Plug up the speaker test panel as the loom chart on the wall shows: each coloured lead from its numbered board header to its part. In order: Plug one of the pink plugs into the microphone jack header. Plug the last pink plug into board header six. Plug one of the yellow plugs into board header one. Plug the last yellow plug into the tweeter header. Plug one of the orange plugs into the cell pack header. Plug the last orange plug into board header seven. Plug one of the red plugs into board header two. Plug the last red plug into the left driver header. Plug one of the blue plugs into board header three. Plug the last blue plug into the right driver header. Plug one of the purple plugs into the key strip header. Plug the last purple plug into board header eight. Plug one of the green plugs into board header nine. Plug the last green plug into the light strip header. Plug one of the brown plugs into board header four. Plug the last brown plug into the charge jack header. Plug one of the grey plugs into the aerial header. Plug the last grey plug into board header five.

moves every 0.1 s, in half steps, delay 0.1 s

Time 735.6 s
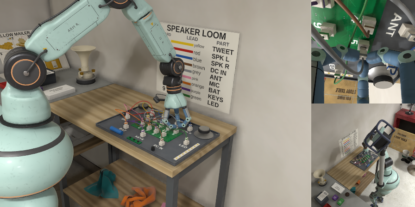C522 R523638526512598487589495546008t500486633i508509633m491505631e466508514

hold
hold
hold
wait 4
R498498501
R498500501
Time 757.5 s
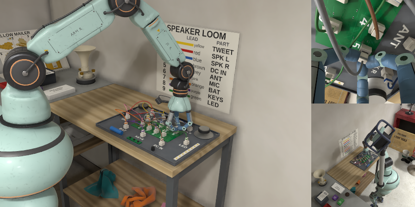C522 R523641526497599489577510563004t500487633i501510630m494503630e471514513

R500506500496500498500
Ri502492500
Ri502492499m501501500
Rt500506497i501491499m501500500
hold
Rm502500500
R498504501
hold
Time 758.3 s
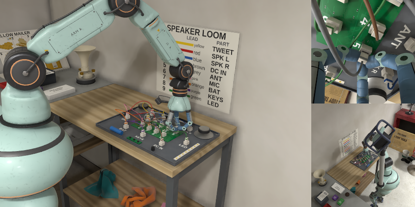C522 R523641526498599486577511562003t500487633i501510630m494502630e470515513

R498502501
Rt500505497m500501500
R498502501i502492499
R500500500
Ri502492500m500501501
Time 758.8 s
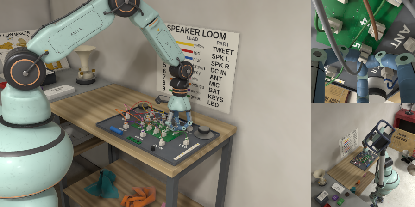C522 R523641526498599486577511562004t500487633i501510631m494503630e470514513

R500500500
Rm500501500
hold
Rt500505497i502492499m500501500
Rt500504498
Rm499501501
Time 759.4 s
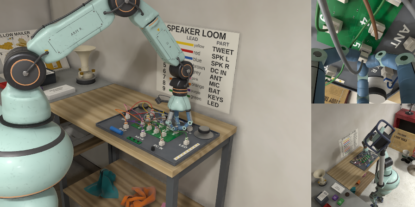C522 R523640526498599486577511562004t500487634i502510631m493504631e470514513

R500500500500506500500
R500502500500510500500m500501500
R499502498500512500500
R499502498500514500500
R499502498500514500500t500505497
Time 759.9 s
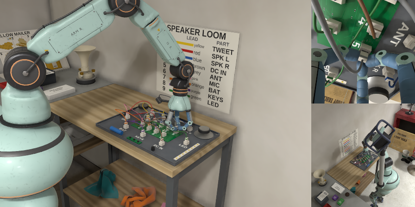C522 R523640526497599486582511556005t500487634i503510632m492503631e471514513

R499502498500514500500
R500502500500514500500m502500499
R502504499500512500500i500492498
R500504497500508500500
R499502498
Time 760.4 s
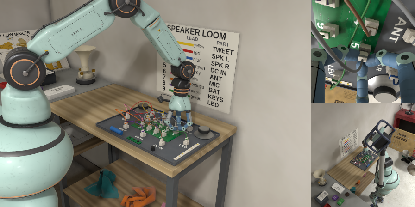C522 R523640525495599487588510546005t500487634i503509631m492502631e471515513

hold
hold
R501502502i499496499m501501500
R503502503t500502498i502498500m499503501
Rt500499499i506500501m496504502
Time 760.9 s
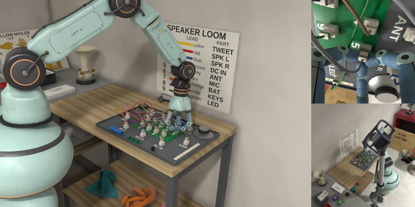C522 R523640526495599487589511545005t500487634i503510631m492503631e471515513

R504502502t500498499i508501501m495505502
Ri508500501
Ri507499501
R501498502i504497501
Ri501498501
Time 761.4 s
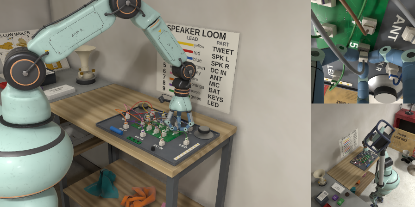C522 R523641526495599487589511545015t500485633i513510632m487508633e471516513

R500500500i500499500
hold
hold
R502500496503504500500
R503502492507506502500i499499500
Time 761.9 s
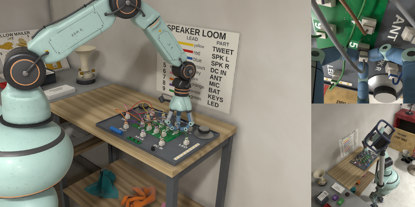C522 R524641526495599487589510545015t500485633i513508633m487508633e471515513

R502502493510508502500
R499500496511512501500
R497498497513514499500
R497498497514514501500
R499500498514514501500i500499499
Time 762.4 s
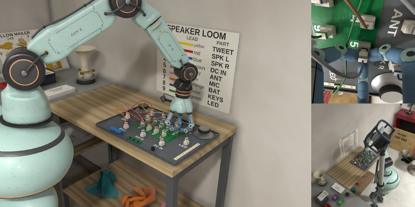C522 R523640525493600498593507536015t500485633i513508633m487508633e472514508

R500500500513514499500t500501500
R497500500510508499500
hold
hold
hold
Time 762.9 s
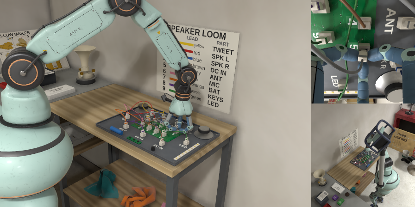C522 R523640525493600507595504529014t500485633i513508633m487508633e472513506

Rm503498500
Rt500503498i497498498m503498498
Rt500504498i496497497m504497497
Ri495497497m503498497
hold
R500498500
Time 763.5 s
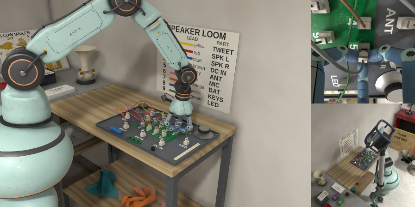C522 R523640525493600507595504529009t500487632i512508632m491505630e472513506

Ri497497498
R500496500
R500492500
R500484500
R500478500
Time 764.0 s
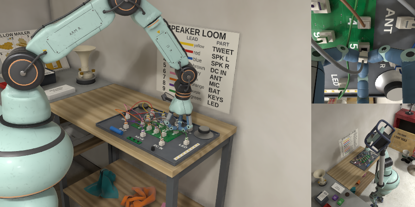C522 R523639525493600507595504529009t500487632i511508632m491505630e471512506

R500472500
R500470500
R500480500
hold
hold
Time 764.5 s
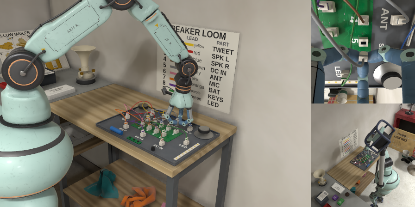C522 R523633525494600507595504529008t500487632i511508632m491505630e469508505

R500476500
R498450504t500503498i497496498m502499500
R489428518500498500500t500504498
R479418531498492501500i496496498
R470420545497472500500
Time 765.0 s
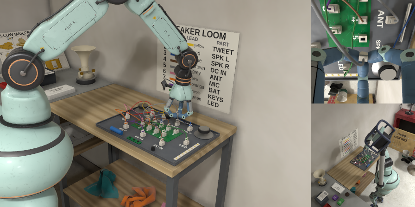C522 R522621527494600507595504531007t500487632i511508632m493504630e462500505

R465432554497452497500
R460446558497438497500
R458462555497432497500
R458472555499428496500
R455480555499430496500
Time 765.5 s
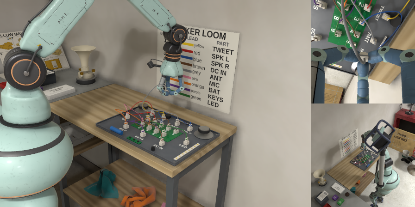C522 R511606542495600501567502574006t500487632i510509632m493504630e450492511

R453486556499432496500
R452488558502430496500
R453492556502430496500
R455498558502430496500
R457504561503430497500
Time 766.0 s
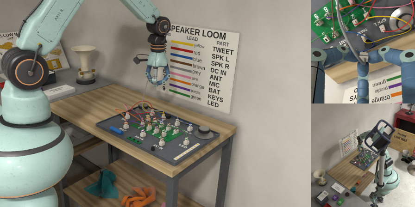C522 R498602557500600500506500600006t500487632i510509632m493504630e442489516

R460508561503430497500
R460514561505430496500
R460520561506430498500i497494497
R465522560506432498500
R466522561506430498500
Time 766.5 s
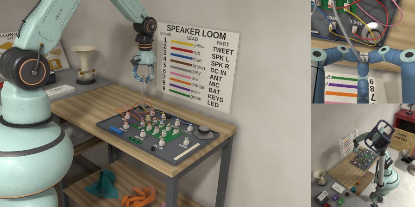C522 R487606574502600504443498582006t500487632i510508632m493504630e438491523

R466524559506430500500
R466526559506430500500
R469532559506430500500
R470536557506430500500
R474542552507430502500
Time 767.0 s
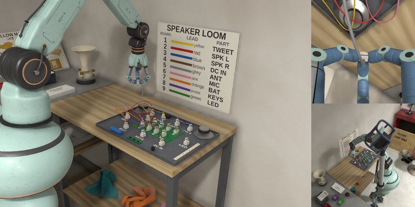C522 R478613590498600508404495528006t500487632i510508632m493504630e439497533

R475550551507430502500
R479564550505438503500
R479578550504450502500
R483586541503470500500
R487584527503490500500
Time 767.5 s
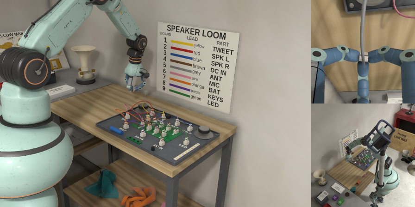C522 R472631604490599509404493473006t500487632i510508632m493504630e443513546

R492570515
R498550504
R500526500
hold
R500500500
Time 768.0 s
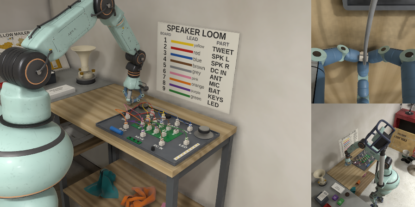C522 R470645607490599510405493471006t500487632i510508632m493504630e444521550

hold
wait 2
R500502500
R500504500
R500504500
hold
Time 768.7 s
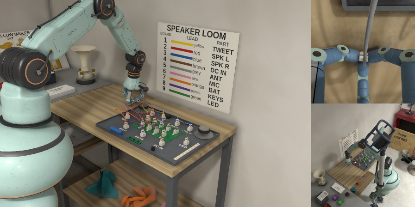C522 R470645607490599510405493471006t500487632i510508632m493504630e445521550

R500502500
hold
hold
Rt500503499i497495497
Rt500501500i499497499
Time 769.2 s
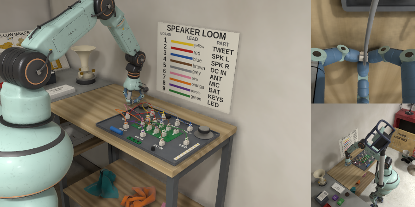C522 R470646607490599510405493471006t500487632i510508632m493504630e445522550

Rt500500499i501500500
Rt500498499i502501500m498501500
Rt500496499i504502500m496502500
Rt500493500i507503500m491505501
Rm491505502
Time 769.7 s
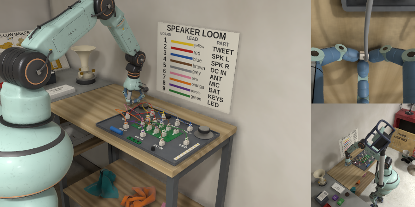C522 R470646607490599510405493471015t500482632i514510632m490506630e445521550

Ri504500500m493504502
Rt500499500i501499500
Rm498501501
Rm499501501
hold
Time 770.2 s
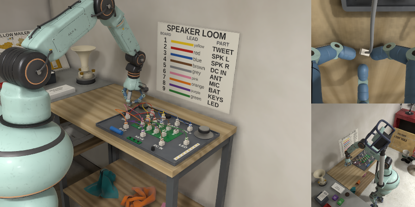C522 R470646607490599510405493471025t500479632i518510632m483510632e445521550

Rt500501500
R500498500
R500494500
R500490500
R500484500
R505482496497498497500
R511484488493498495500
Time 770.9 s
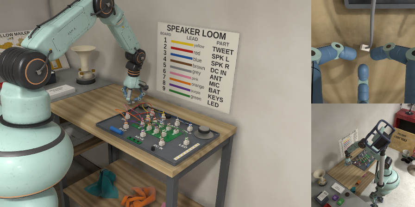C522 R471642607491599509405494470025t500480632i518510632m483510632e444519549

R515486487493500495500
R516486488495500494500
R511490491
hold
hold
